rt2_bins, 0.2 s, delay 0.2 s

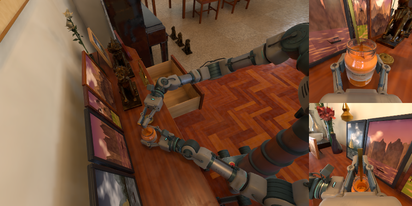R 649 -125 381, 52 85 -3, 85 -52 0, 10. L 654 -137 249, 83 -54 -13, -54 -84 1, 69. Base. Camera 573 193 897, 2 -62 -78, -98 13 -13

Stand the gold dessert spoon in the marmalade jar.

0 127 126 117 128 128 128 255 128 128 128 128 128 128 95 128 128 128
